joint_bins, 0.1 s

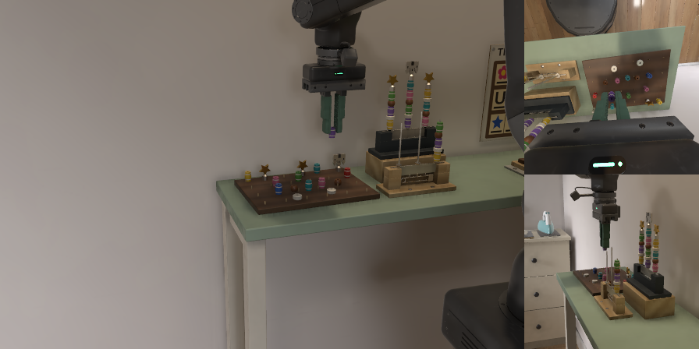R joints -35 26 85 0 69 32, 476 216 978, 0 0 -100, -6 100 0, 12. Torso joints 387. Camera -578 575 1262, 93 -19 -33, -21 -98 -1

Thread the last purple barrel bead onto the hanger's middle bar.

135 121 131 128 132 121 20 128
